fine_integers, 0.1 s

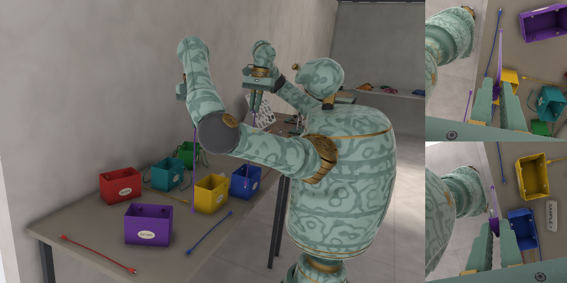R 342 -53 434, 1 15 -99, 100 -7 0, 11. L 411 268 435, -2 -16 -99, 100 -7 -1, 11. Base. Camera -23 1091 688, 40 -86 -31, -90 -44 6
34187,-5317,43410,-22146,-20721,-1684,1059,41090,26778,43471,22118,20701,-1863,1063,0,0,0

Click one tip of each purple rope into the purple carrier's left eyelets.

34286,-5259,43395,-22142,-20718,-1661,0,41190,26814,43427,22119,20705,-1885,0,1475,-441,534
